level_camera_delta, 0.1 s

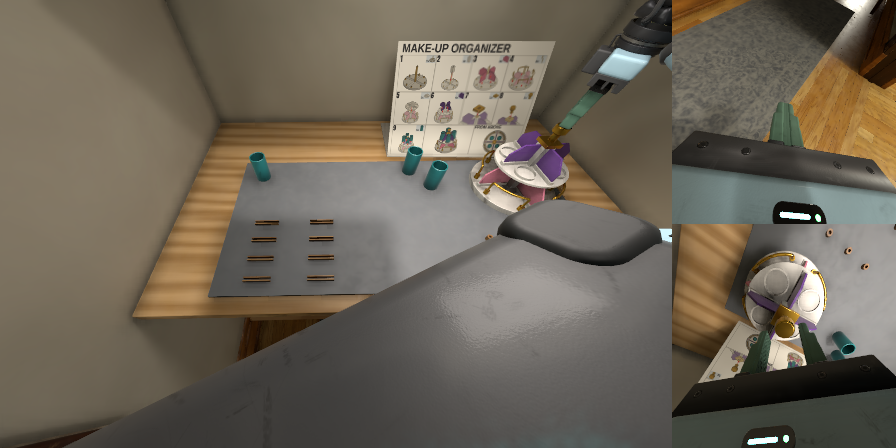R 501 266 454, -1 100 1, -70 0 -72, 40. L -125 900 -437, 34 57 -74, -91 0 -42, 0. Base. Head -25 56. Camera 1288, 0 83 56, 100 0 0

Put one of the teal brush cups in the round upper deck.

R497490500500499500500 L500500500500500500501
